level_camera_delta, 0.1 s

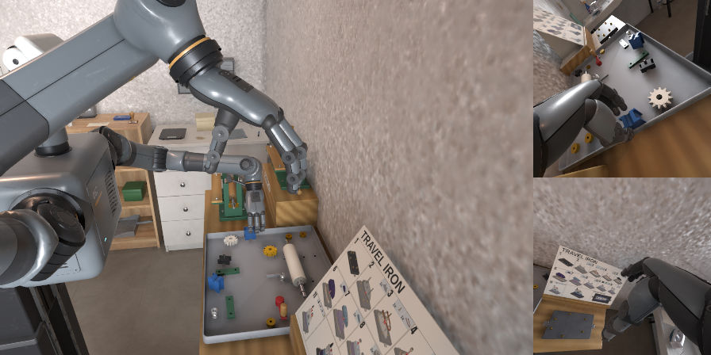R -17 186 405, 0 100 0, 98 0 -21, 96, tips 17 -13 122, 29 106 123, 6 107 125, -18 107 121. L -51 712 1042, -3 99 10, -20 -10 97, 35, tips 17 -21 123, 26 -73 124, 6 -73 124, -15 -73 121. Base. Camera 775, 0 44 90, 100 -1 0

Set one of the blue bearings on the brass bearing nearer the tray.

R500500500t500500500r500500500 L500513500500500500499t500500500i500500500m500500500r500500500 B500500500
